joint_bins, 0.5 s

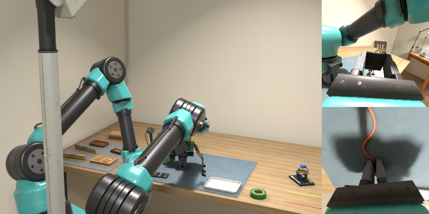R joints -19 75 51 159 -63 -9, 725 132 12, -1 0 -100, 63 -78 0, 9. L joints -4 52 132 154 102 -20, 554 10 182, 86 -41 30, -43 -90 0, 44. Camera -665 -972 739, 72 64 -25, 67 -74 1

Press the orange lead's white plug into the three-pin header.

126 119 134 128 127 133 1 128 128 128 128 128 128 92
